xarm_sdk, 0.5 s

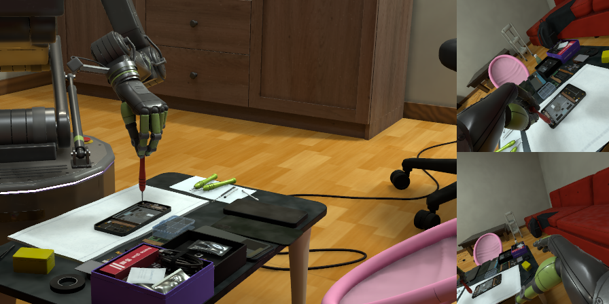R 579 -169 519, 6 86 -50, 97 6 22, 96, tips 15 -12 123, 21 106 124, 4 106 125, -13 107 122, -28 104 102. L 513 260 392, 15 1 -99, -85 -51 -14, 0, tips 13 -41 124, 24 -56 126, 6 -54 125, -11 -43 56, -22 -42 51. Camera 1878 70 796, -93 25 -28, 26 97 2
right.set_servo_cartesian([579.3, -169.0, 519.1, 156.0, -56.8, 114.1])
right.set_gripper_position(850)
right.move_thumb(14.9, -12.0, 123.1)
right.move_index(21.1, 105.6, 124.2)
right.move_middle(3.9, 106.3, 125.3)
right.move_ring(-12.5, 106.7, 121.6)
right.move_little(-28.2, 104.3, 102.2)
left.set_servo_cartesian([512.8, 260.4, 391.9, -172.0, -3.7, -59.8])
left.set_gripper_position(0)
left.move_thumb(12.7, -40.9, 123.9)
left.move_index(24.2, -56.3, 125.9)
left.move_middle(5.9, -53.8, 124.7)
left.move_ring(-10.6, -43.4, 55.9)
left.move_little(-22.1, -41.8, 51.1)

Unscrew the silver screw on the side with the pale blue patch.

right.set_servo_cartesian([579.3, -169.1, 519.1, 156.0, -56.8, 114.1])
left.set_servo_cartesian([514.5, 257.0, 391.0, -172.0, -3.3, -29.7])
left.move_thumb(14.9, -50.0, 121.1)
left.move_index(22.4, -49.0, 123.4)
left.move_middle(5.8, -49.9, 122.7)
left.move_ring(-10.8, -43.6, 55.5)
left.move_little(-21.6, -41.8, 51.1)
